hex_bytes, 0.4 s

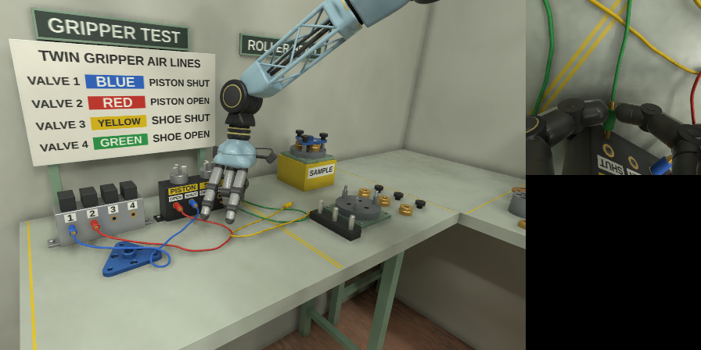R -60 349 754, -4 98 -17, -26 -18 -95, 6, tips 0 -18 158, 30 106 171, 0 12 160, -30 108 169. Camera 369, 2 33 95, 100 -5 0

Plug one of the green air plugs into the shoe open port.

80380B7CF800800800FFF80080080080079E82F8008008008007AF82F
